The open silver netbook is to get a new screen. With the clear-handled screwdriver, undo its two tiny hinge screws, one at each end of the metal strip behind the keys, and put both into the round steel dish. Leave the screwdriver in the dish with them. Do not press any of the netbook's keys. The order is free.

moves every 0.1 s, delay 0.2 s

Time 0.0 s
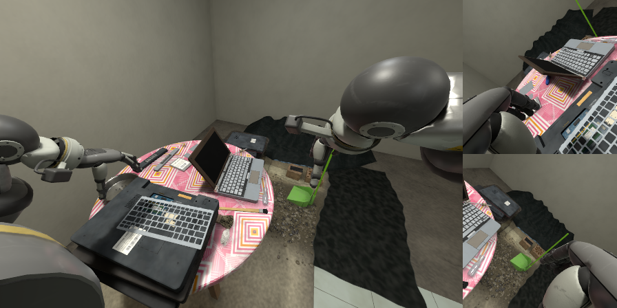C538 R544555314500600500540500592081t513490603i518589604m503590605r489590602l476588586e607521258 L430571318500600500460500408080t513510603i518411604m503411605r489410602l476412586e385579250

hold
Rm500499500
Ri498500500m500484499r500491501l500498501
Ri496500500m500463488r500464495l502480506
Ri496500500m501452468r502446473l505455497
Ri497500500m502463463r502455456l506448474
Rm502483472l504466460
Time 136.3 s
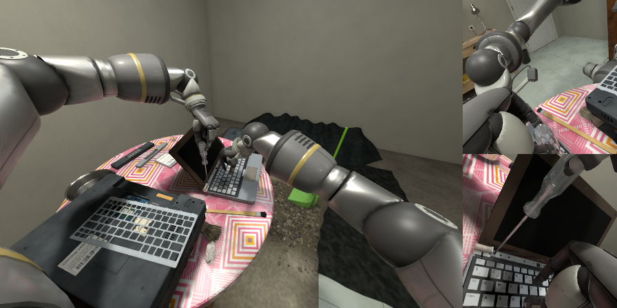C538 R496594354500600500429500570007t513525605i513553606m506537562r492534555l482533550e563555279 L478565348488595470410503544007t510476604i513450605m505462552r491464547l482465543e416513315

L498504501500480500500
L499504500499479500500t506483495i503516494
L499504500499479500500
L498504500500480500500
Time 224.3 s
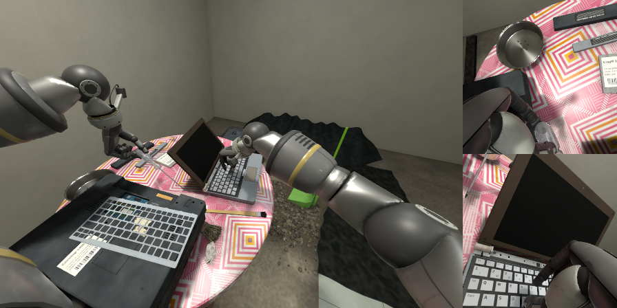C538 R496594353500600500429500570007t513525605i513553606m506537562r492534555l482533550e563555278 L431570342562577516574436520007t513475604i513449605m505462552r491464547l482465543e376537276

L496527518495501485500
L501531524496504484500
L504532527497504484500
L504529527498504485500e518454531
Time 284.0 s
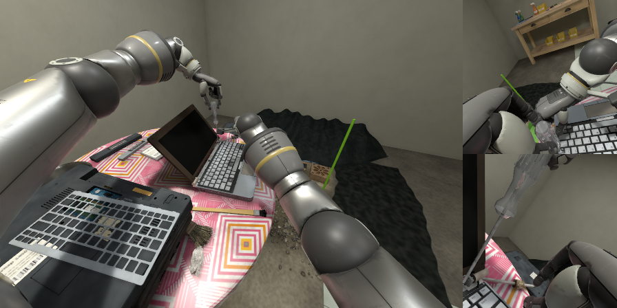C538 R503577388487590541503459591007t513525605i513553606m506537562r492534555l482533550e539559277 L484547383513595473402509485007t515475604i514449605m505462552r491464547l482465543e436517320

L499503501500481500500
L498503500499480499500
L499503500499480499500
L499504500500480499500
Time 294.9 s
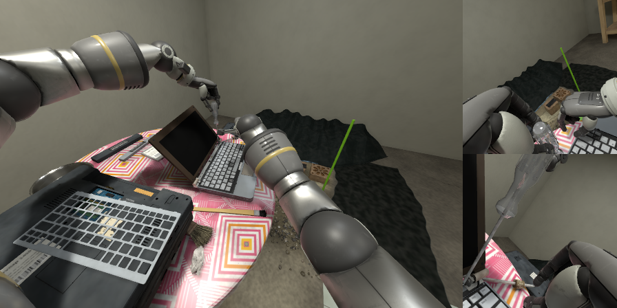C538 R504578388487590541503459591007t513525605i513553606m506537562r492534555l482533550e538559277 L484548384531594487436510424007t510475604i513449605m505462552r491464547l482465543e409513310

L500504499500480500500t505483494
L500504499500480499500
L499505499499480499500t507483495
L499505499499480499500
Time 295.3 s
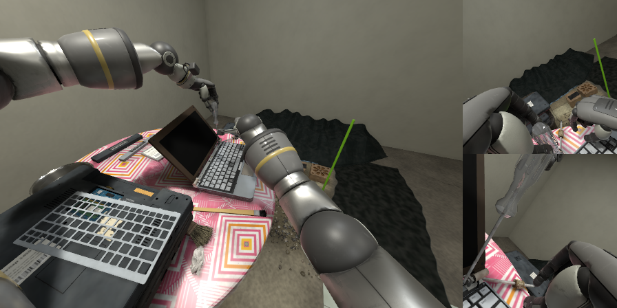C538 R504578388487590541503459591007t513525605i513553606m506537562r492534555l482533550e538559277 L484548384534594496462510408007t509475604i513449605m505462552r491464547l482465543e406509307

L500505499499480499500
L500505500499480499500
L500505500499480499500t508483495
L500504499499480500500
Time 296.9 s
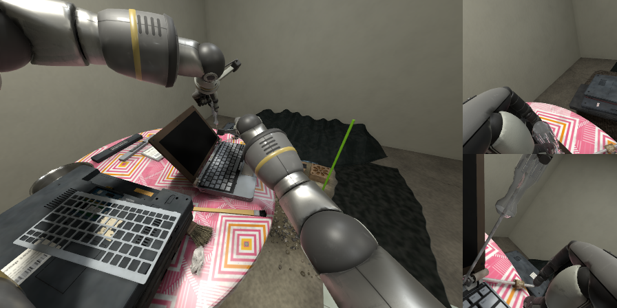C538 R504578388487590541503459591007t513525605i513553606m506537562r492534555l482533550e538559277 L483548383522593531571507430007t512475604i513448606m505462552r491464547l482465543e424496311

L501504500499480499500
L501505499499480499500
L501505499499480500500
L502505500499480500500
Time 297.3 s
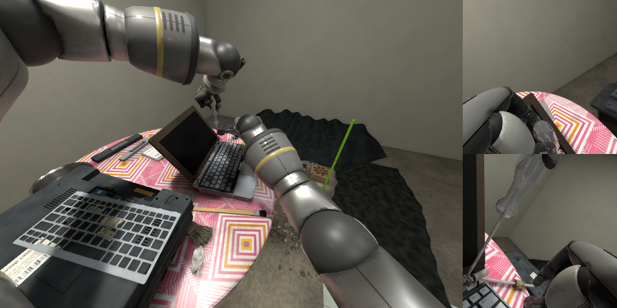C538 R504578388487590541503459591007t513525605i513553606m506537562r492534555l482533550e538559277 L483548383514592536588505453007t513475604i513448606m505462552r491464547l482465543e433495314

L502505500499479499500
L501505500499481499500
L501505500499489499500
hold
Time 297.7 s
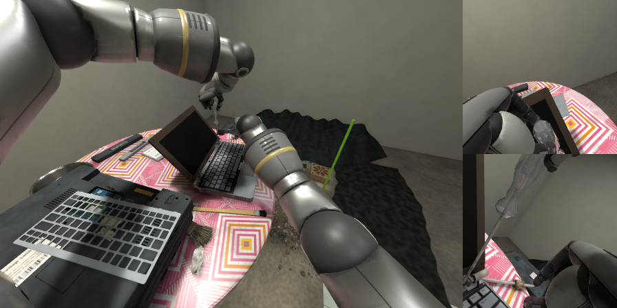C538 R504578388487590541503459591007t513525605i513553606m506537562r492534555l482533550e538559277 L484548383504593538598504480007t513475604i513448606m505462552r491464547l482465543e442498317

L500505500499499500500t506483494
hold
L500505501e496515504
Le496514504
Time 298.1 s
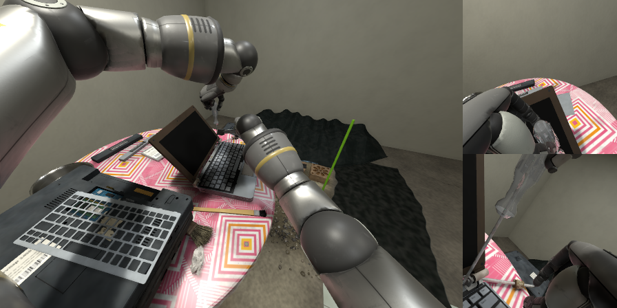C538 R504578388487590541503459591007t513525605i513553606m506537562r492534555l482533550e538559277 L483548383503593537599503484007t513475604i513448606m505462552r491464547l482465543e442500317

hold
hold
hold
hold
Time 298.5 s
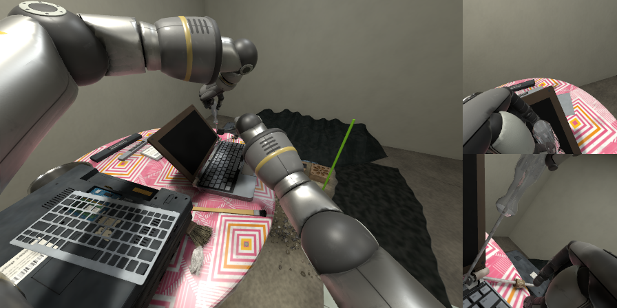C538 R503577388487590541503459591007t513525605i513553606m506537562r492534555l482533550e538559277 L483547383503593537599503484007t513475604i513448606m505462552r491464547l482465543e441502318

hold
hold
hold
hold
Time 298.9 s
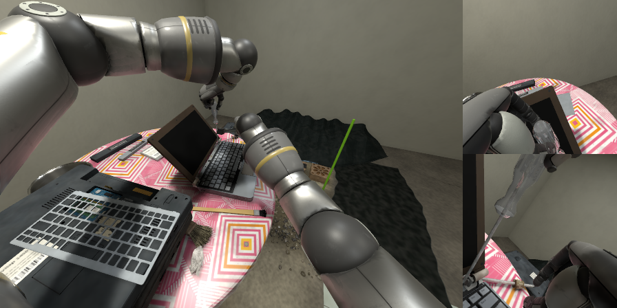C538 R503577388487590541503459591007t513525605i513553606m506537562r492534555l482533550e539559277 L483548383503593537599503484007t513475604i513448606m505462552r491464547l482465543e441502318

hold
hold
hold
L501504501
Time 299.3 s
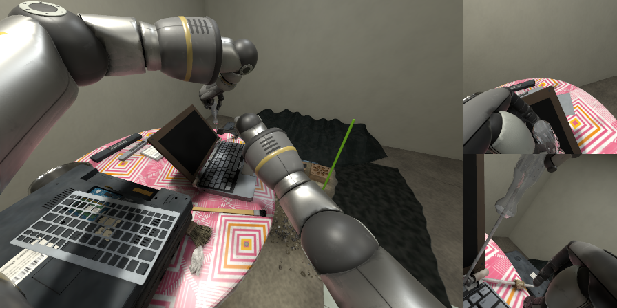C538 R503577388487590541503459591007t513525605i513553606m506537562r492534555l482533550e539559277 L483548383503593537599503484007t513475604i513448606m505462552r491464547l482465543e441502318

L500503501499501500500
L500503501499508500500
L499503501500515500500
L499503501500518500500
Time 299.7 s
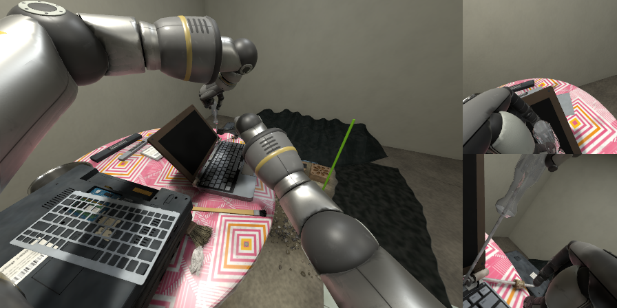C538 R503578388487590541503459591007t513525605i513553606m506537562r492534555l482533550e538559277 L483547383505593537598504478007t513475604i513448606m505462552r491464547l482465543e439502317

L499503501500519500500
L499502501500519501500
L499502501500519501500
L500503501500520500500
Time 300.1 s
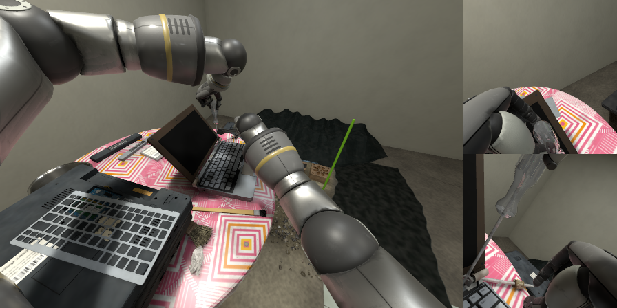C538 R503577388487590541503459591007t513525605i513553606m506537562r492534555l482533550e539559277 L483547383514593534587505452007t513475604i513448606m505462552r491464547l482465543e430501315

L499503501500520500500
L499502501500519501500
L500502501500519501500
L500502501500519500500
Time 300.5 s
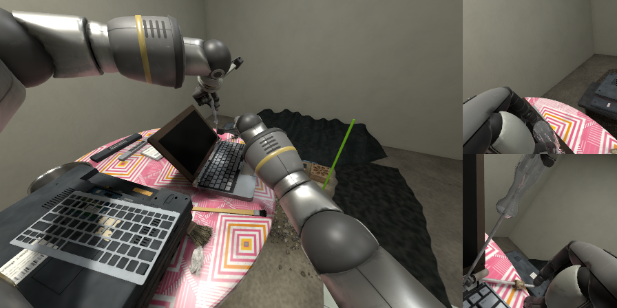C538 R503577388487590541503459591007t513525605i513553606m506537562r492534555l482533550e539559277 L483547383522593529569506428007t513475604i513448606m505462552r491464547l482465543e421502312

L499501500500519500500
L500501500501520500500
L500501501501520500500
L500501501500519500500t500483495
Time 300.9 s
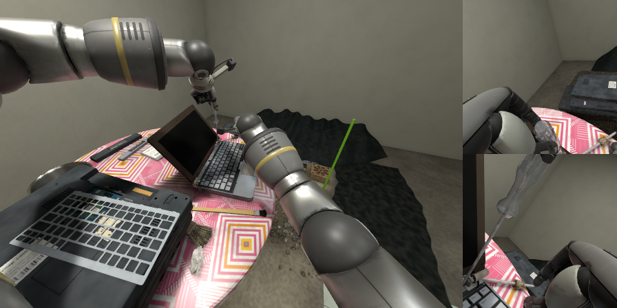C538 R503578388487590541503459591007t513525605i513553606m506537562r492534555l482533550e539559277 L483547383529593523545507411007t518476604i513449605m505462552r491464547l482465543e413504309

L500501501500519500500
L500501501500520501500t498482495
L500501501500519501500
L500501501500519500500
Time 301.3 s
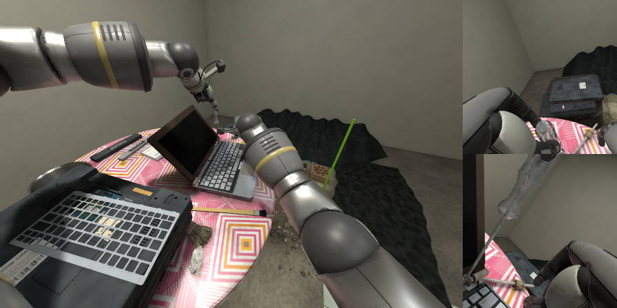C538 R503577388487590541503459591007t513525605i513553606m506537562r492534555l482533550e539559277 L483547383534593513517508402007t518476604i513450605m505462552r491464547l482465543e408506307

L500501501500519500500
L500501502501519501500
L500502501501519501500
L500502501500519501500t498482494
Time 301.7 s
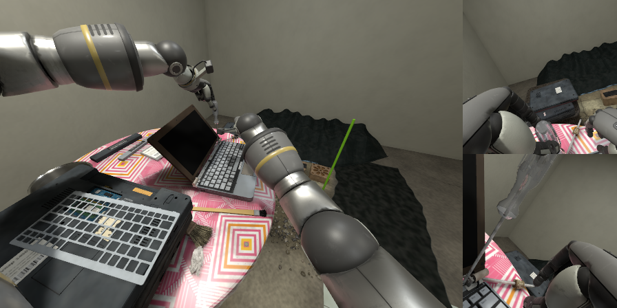C538 R503578388487590541503459591007t513525605i513553606m506537562r492534555l482533550e539559277 L483547383535594504488509401007t517476605i513450605m505462552r491464547l482465543e405508306

L500501501500519501500
L501501501500520501500
L500502501500520501500
L501502501501519501500
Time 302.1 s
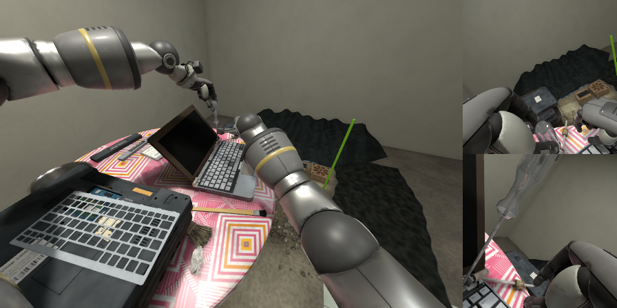C538 R503578388487590541503459591007t513525605i513553606m506537562r492534555l482533550e539559277 L483547383534594494459509409007t516476605i513449605m505462552r491464547l482465543e406510307

L501501501501519501500
L501501501500520501500
L501502501500520501500
L501502501500519501500t498482493i503517493
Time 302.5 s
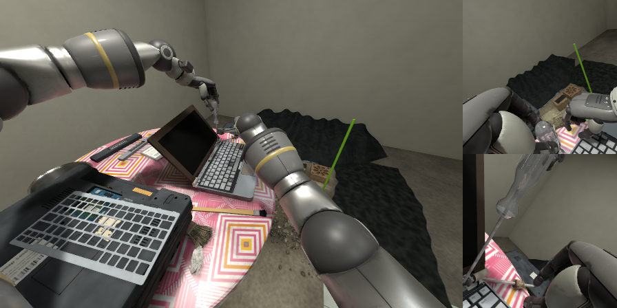C538 R503578388487590541503459591007t513525605i513553606m506537562r492534555l482533550e539559277 L484547384530594486434509425007t515476605i513449605m505462552r491464547l482465543e410514310

L501501500500519501500
L501501500501520501500
L501501501501520501500
L501502501500519501500
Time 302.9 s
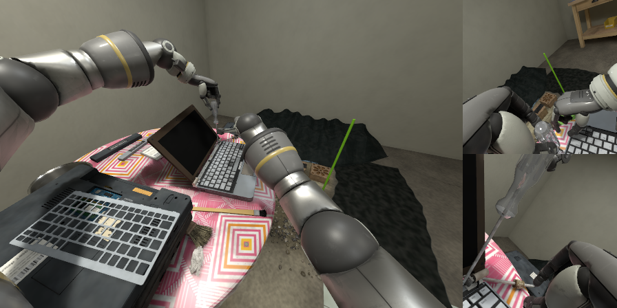C538 R503578388487590541503459591007t513525605i513553606m506537562r492534555l482533550e539559277 L484547384524595478415509448007t513476604i513449605m505462552r491464547l482465543e417516314

L501502500500519501500
L501501500501519501500
L501501500501518501500
L501501500500511501500
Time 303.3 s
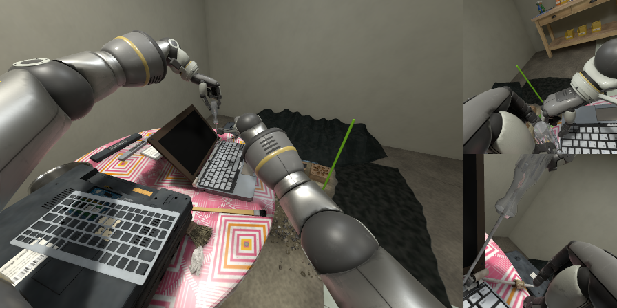C538 R503578388487590541503459591007t513525605i513553606m506537562r492534555l482533550e539559277 L484547384516595473404509475007t513475604i513449605m505462552r491464547l482465543e431517319

hold
hold
hold
L500501501
